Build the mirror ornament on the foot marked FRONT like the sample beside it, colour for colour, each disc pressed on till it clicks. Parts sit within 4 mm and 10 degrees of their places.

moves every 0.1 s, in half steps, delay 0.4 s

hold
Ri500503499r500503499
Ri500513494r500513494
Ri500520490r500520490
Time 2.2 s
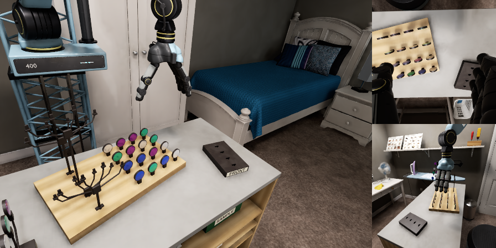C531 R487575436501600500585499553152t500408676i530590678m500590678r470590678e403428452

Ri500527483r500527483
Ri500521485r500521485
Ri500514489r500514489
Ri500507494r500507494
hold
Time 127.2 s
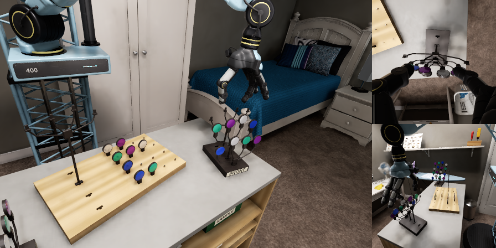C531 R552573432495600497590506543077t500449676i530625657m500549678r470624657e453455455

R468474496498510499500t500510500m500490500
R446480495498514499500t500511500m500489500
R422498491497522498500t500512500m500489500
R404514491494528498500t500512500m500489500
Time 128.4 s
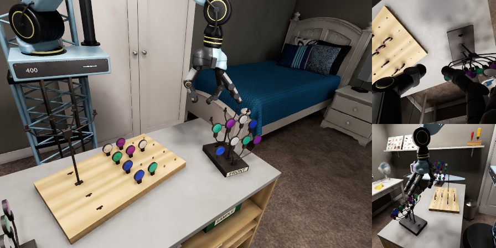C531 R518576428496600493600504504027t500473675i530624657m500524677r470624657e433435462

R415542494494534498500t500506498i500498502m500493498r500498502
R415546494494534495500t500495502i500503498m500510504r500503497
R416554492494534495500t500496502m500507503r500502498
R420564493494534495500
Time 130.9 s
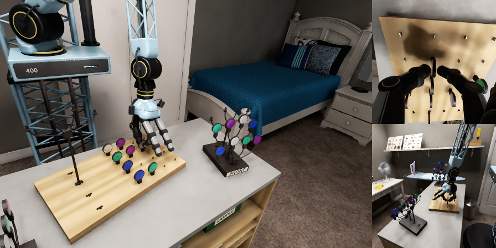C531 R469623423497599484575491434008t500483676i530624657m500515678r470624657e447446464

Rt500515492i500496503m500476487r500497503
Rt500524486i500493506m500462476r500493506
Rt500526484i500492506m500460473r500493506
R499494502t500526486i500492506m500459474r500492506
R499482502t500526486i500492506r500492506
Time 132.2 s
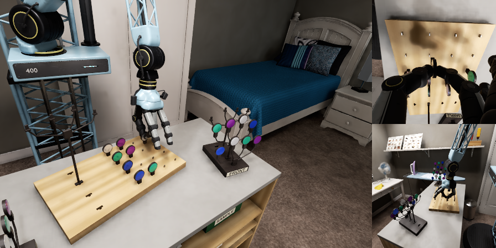C531 R475609423497599484572491431000t500488675i530605671m500510677r470606671e438437470

R591440498500518500500i500498501r500499500
R592442497500516500500r500497501e522516521
R592442497500516500500e526520519
R591442498500516500500r500497501e526522512
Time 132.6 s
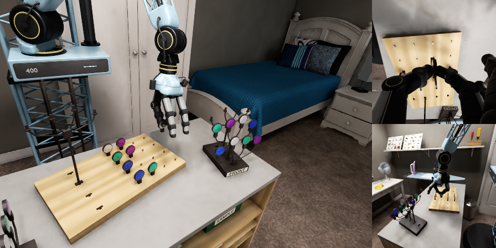C531 R491597423495599485564491424000t500488675i530597675m500510677r470599675e437436474

R588442499498514499500e525524506
R581446496498512499500
R570458497500510500500
R556478499500508500500
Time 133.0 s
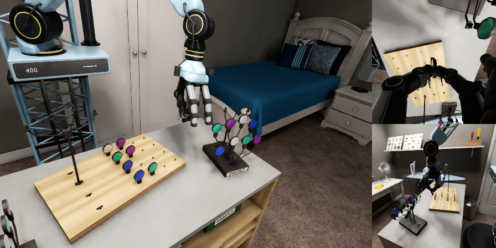C531 R513582423493599486553492415000t500488675i530595676m500510677r470596676e443440479

R538496499
R520510500498502499500
R506512499
hold
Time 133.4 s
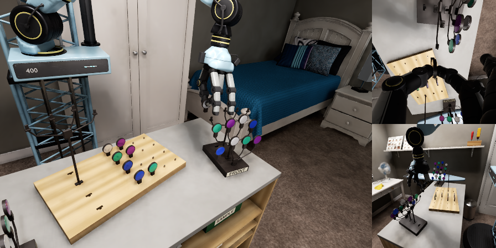C531 R528572422491599486546492411000t500488675i530595676m500510677r470595676e447444479

hold
hold
R496506499497500498500
R492510501494500495500
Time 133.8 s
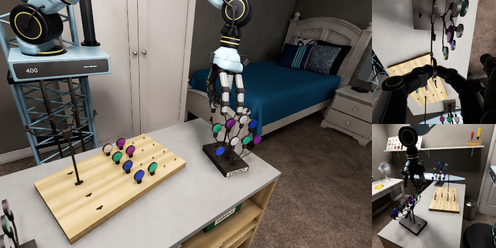C531 R533573422491599486544491410000t500488675i530595676m500510677r470595676e450448479

R492512501
R497510500
R501512498
R500512500
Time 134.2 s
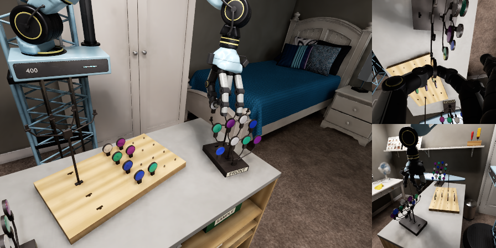C531 R533574422492599485544490411000t500488675i530595676m500510677r470595676e450448479

R499510502
R498510499
R498508499
hold
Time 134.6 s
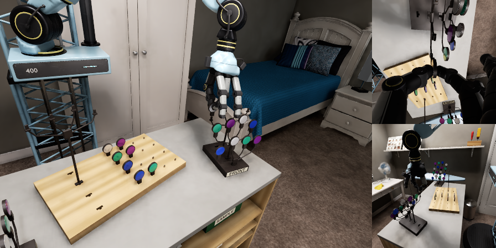C531 R532576422493598483543488411000t500488675i530595676m500510677r470595676e450448480

R499500502
hold
hold
R497504498
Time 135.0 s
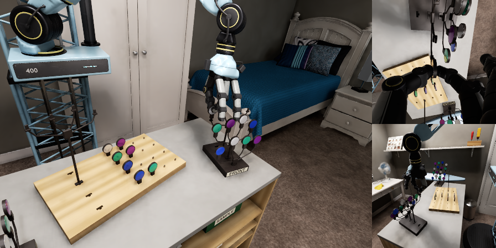C531 R532579422493598483543488411000t500488675i530595676m500510677r470595676e451449480

R494510498
R494516498
R497516498
R500516500
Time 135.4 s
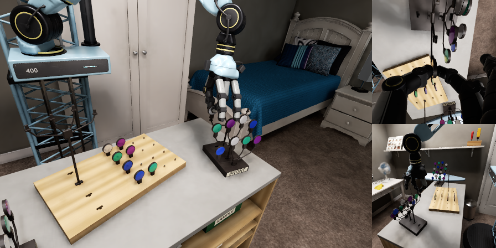C531 R532579422493598483543488411000t500488675i530595676m500510677r470595676e451449480

R502516501
R503516502
R503514502
R509504504500500500500
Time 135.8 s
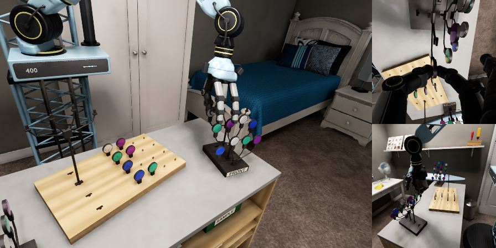C531 R531581422493598483543487411000t500489675i530595676m500511677r470595676e451449480

R512494507
R511490506
R504490501
R501492498
hold
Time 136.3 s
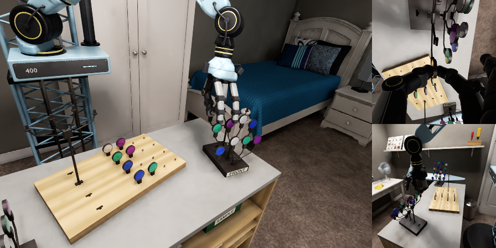C531 R532581422493598483543487411000t500489675i530595676m500511677r470595676e451449480

hold
hold
R499500502t500514493m500478489
R499502502t500501500m500499500
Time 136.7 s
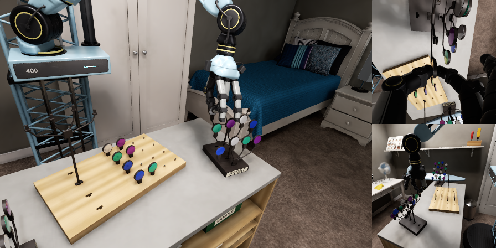C531 R533579422493598483543487411000t500488675i530595676m500510677r470595676e451449480

Rt500499500m500501500
hold
R498488499t500499499
R498476499m500500499
R498458499t500495499i500502499m500504499r500502499
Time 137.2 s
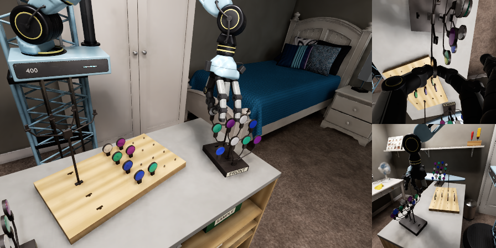C531 R533580423493598483543487411002t500487675i530595676m500512678r470595676e451449480

R494448498t500490500i500515492m500509499r500515492
R479456492500498500500t500491501i500517491m500508500r500517491
R459478482502494501500i500516490m500505501r500516490
R437506470502492501500t500498501i500515489r500515490
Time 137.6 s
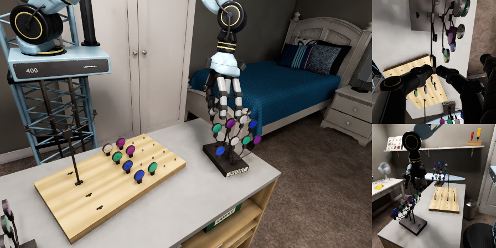C531 R533576423493598483543487411005t500485675i530595676m500513678r470595676e450448480

R424526465502492501500i500512490r500512491
R415540464502490501500i500509493r500508493
R412548464502488501500r500503497e480482480
R413550462502486501500
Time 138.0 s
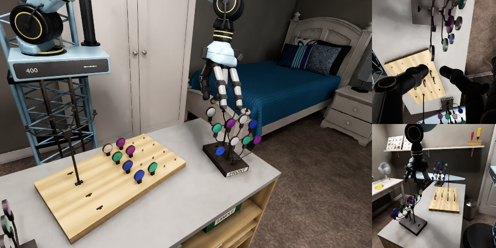C531 R527569420494598483546488412021t500477675i530613666m500521678r470613666e445443480

R415550464500486503500r500503497
R413552462500486503500r500503497
R413552462502484501500
R415550464502486501500r500503497
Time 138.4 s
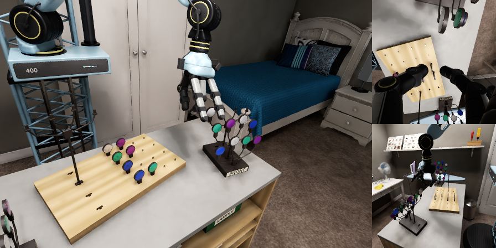C531 R509578412495598483553489416022t500476676i530624657m500522678r470620661e439438475

R415550464502486501500r500506494
R416552465502486501500
R418554463500486500500r500507494
R419560464500488500500
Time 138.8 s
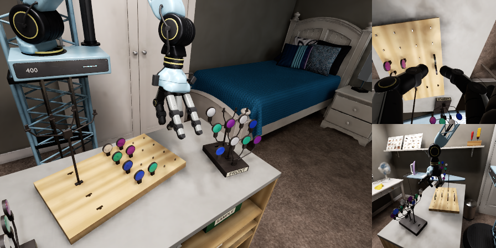C531 R490589404495599484563490423022t500477676i530624657m500522678r470618662e436436468

R426566469502490501500r500504497
R445570476502492501500r500503498
R465570484500494500500
R485562494500496500500
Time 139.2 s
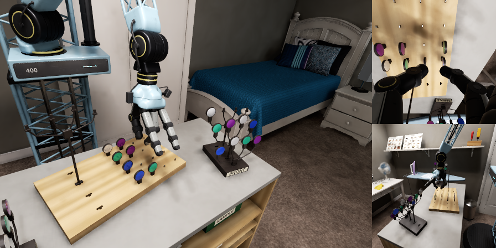C531 R473601396497599483570490429022t500477676i530624657m500522678r470621660e434436457

R494552501
R499536502
R500520500
R500508500
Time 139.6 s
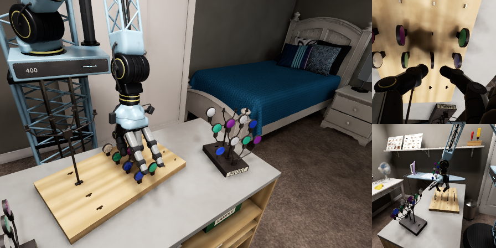C531 R462617392497599484574492434022t500477676i530624657m500522678r470624658e438444443

hold
hold
hold
Rt500504500m500496500
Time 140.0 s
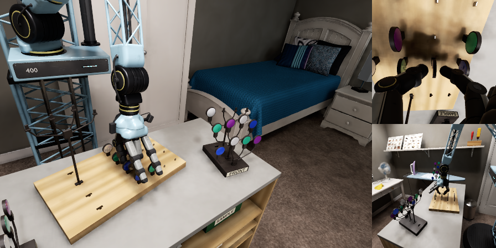C531 R462623392497599484574492434022t500477676i530624657m500522678r470624658e441448441

Rt500505500m500495500
Rt500505500m500495500
Rt500505500m500495500
Rt500505500m500495500
Rt500505500m500495500
Rt500505500m500495500
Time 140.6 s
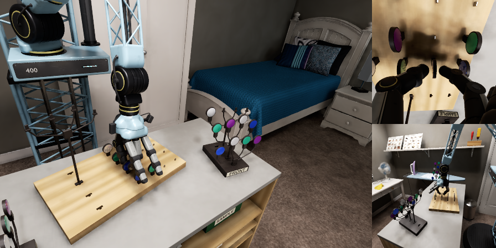C531 R462623392497599484574492434016t500479676i530624657m500519678r470624658e441448441

Rt500505500m500494500
Rt500505498m500492496r500501499
Rt500515492i500494505m500476487r500498502
Rt500524486i500493506m500463476r500494505
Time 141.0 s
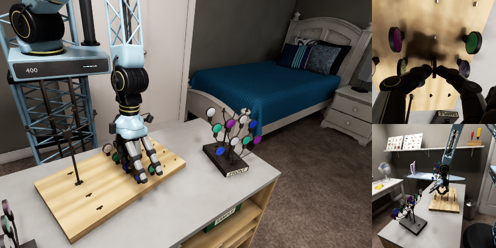C531 R462623392497599484574492434004t500485676i530624657m500513678r470624658e441448441

Rt500526485i500492506m500460474r500491507
R498494499t500526486i500492506m500459474r500491507
R498484499i500492506r500494504
R506464502i500492505r500498502
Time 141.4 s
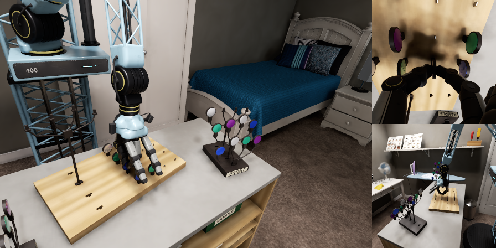C531 R462623392497599484574492434000t500488675i530621660m500511678r470622660e441448441

R515444506500502500500i500492505
R532430514500506500500i500492505r500501499
R552424524500508500500i500492505r500499500
R568426529500508500500i500492505r500497502
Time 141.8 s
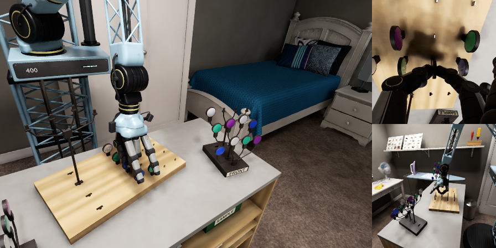C531 R463619392497599484574491434000t500488675i530610668m500510677r470607671e439445442

R578432533500510500500i500494503r500495503
R580436533500510500500
R582438537500510500500
R584440535499512502500i500498500r500498501e510500553
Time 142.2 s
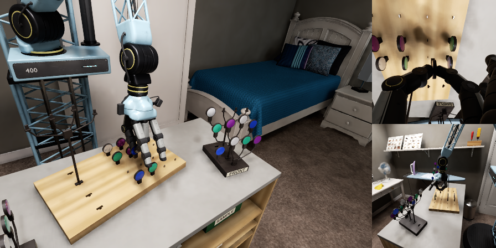C531 R473604396497599484571491430000t500488675i530601674m500510677r470607671e435438454

R584440535500512500500e514504548
R584440535500512500500e511504538
R582440534500512500500i500499500r500498501e510506533
R582440534500512500500
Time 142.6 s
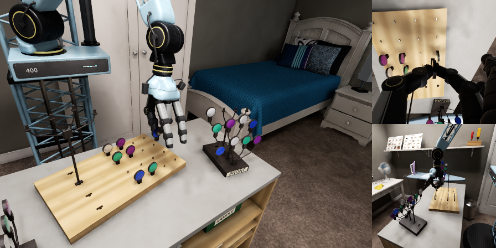C531 R490590404495599484565491424000t500488675i530596676m500510677r470603673e435436465

R582440537500512500500
R582442537500512500500
R584442535500512500500
R586446535500510500500
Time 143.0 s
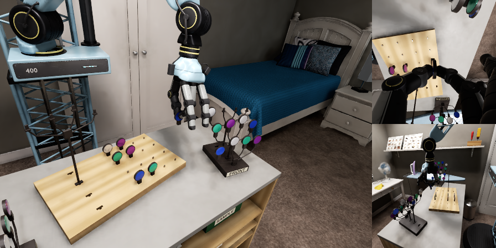C531 R506579410494599485559491419000t500488675i530594676m500510677r470601674e437436471

R588450536500510500500r500498501
R582462537500510500500
R578478533500508500500
R562502527500506500500
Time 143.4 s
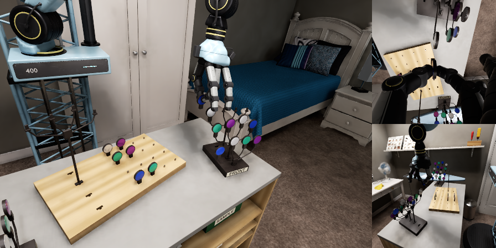C531 R524566419492599486551492414000t500488675i530594676m500510677r470601674e441439477

R542526517
R521534508500502497500
R508528503500502497500
R500518500
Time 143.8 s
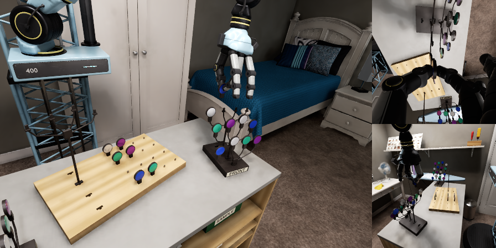C531 R541559426491599486545492411000t500488675i530594676m500510677r470599675e448446479

hold
hold
hold
hold
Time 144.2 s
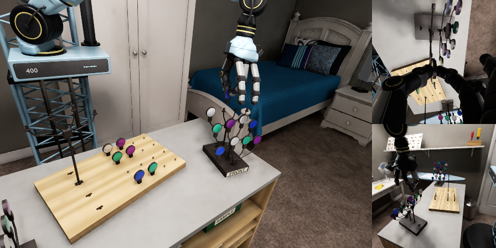C531 R545565428491599486544491411000t500488675i530594676m500510677r470599675e454452480

R500500500
R497502500
R491508498
R490512497
R494512498
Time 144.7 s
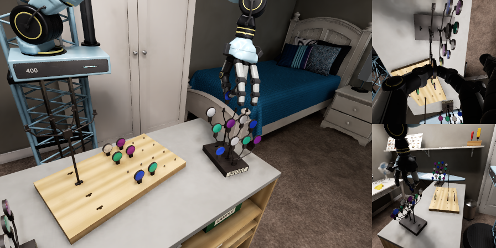C531 R545566428491599486544491411000t500488675i530594676m500510677r470599675e454452480

R497512500
R500510500
R500510500
R500512500
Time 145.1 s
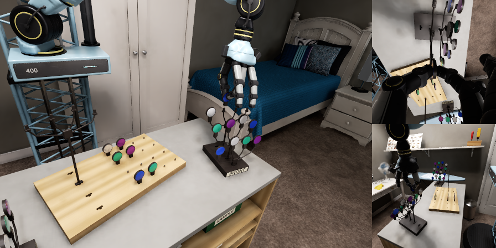C531 R544568428491599486544491411000t500488675i530594676m500510677r470599675e454452480

R500510500
R498504499
hold
hold
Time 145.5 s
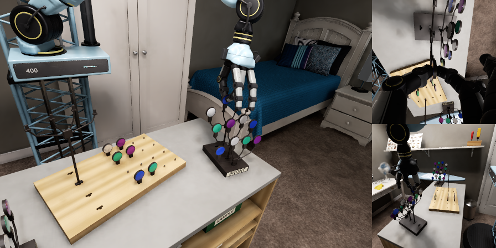C531 R544570428491599486544491411000t500488675i530594676m500510677r470599675e454453480

hold
R500504500e505504506
R500508500
R499512502
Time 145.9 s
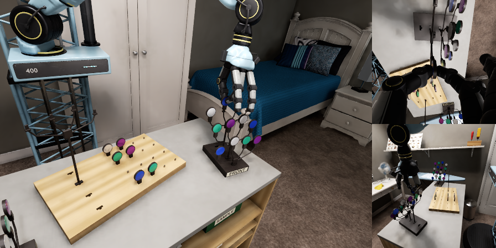C531 R544571427491599486544491411000t500488675i530594676m500510677r470599675e455453479

R498514499
R498514499
R500516500
R502518501
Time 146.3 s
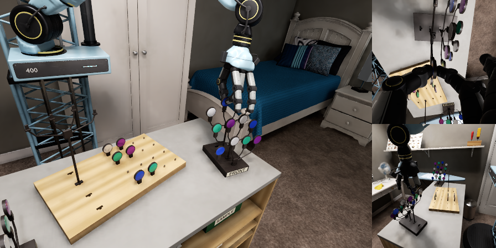C531 R544573428491599486544491411000t500488675i530594676m500510677r470599675e455454480

R502516501
R508508503
R511498506
R509494504
R502492501
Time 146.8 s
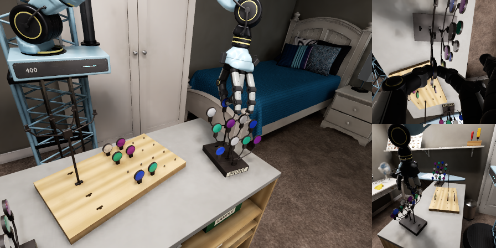C531 R544573428492599486544491411000t500489674i530594676m500511677r470599675e456454480

R500492500
hold
hold
hold
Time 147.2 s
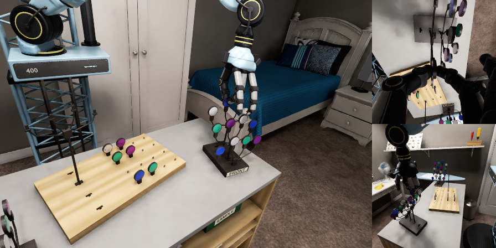C531 R546573428491599486544491411000t500488675i530594676m500510677r470599675e456455480

hold
R498500499t500519491m500470484
R498504499t500506498m500491497
Rt500499500m500500501
R499498502m500500499
R499486502t500500499m500500499
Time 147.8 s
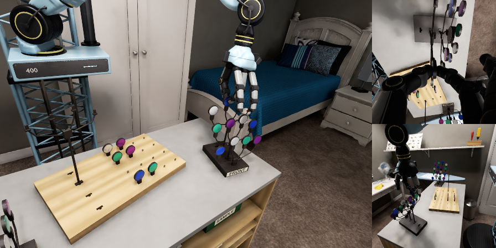C531 R546572428491599486544491411000t500488675i530594676m500510677r470599675e456455480

R500472500t500500499m500500499
R497454498t500497499i500504498m500503499r500503498
R488446499t500492500i500513494m500507499r500512493
R468458499500498500500t500491501i500520489m500509500r500516490
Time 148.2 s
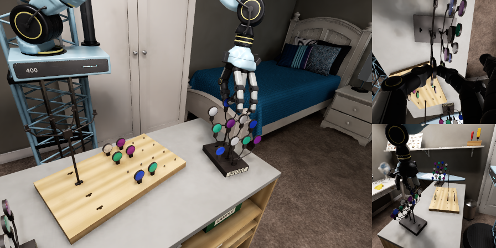C531 R546572429491599486544491411003t500486676i530594676m500513678r470599675e456454480

R444482498500496500500i500516490m500506501r500515490
R421510496502494501500i500514490r500512490
R404532495502492501500i500510492r500510492
R396544495500490500500i500507495r500507494
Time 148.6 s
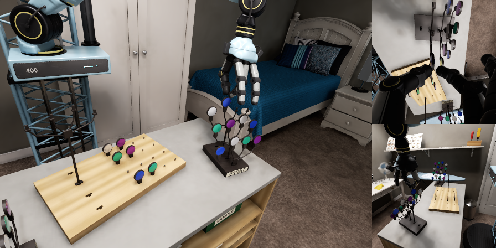C531 R545564428492599486544491411009t500483675i530599674m500515677r470603673e453451480

R398548496500488500500i500505497
R398550496502488501500i500504497r500502498e463470502
R399552494500488503500e467476500
R399550494499488502500e469476494
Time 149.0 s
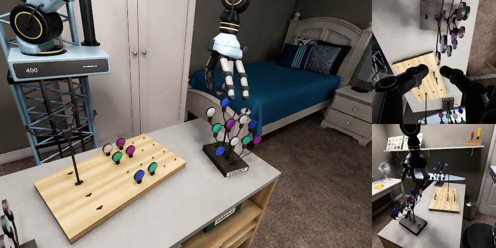C531 R529565427492599486548491413021t500477676i530619661m500521678r470620661e443441481

R399550494500488500500e470478490
R398550496500488500500
R400552497502488501500
R401550496502488501500
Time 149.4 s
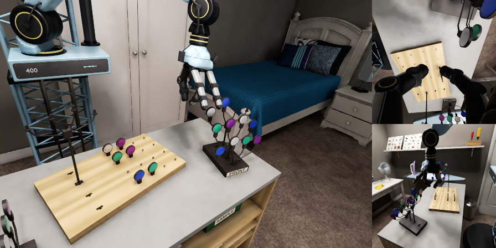C531 R508576427494599485556491417021t500477676i530624657m500521678r470624657e435434481

R398550493500488500500
R398550496500488500500
R400552497499488502500
R404558495499490502500
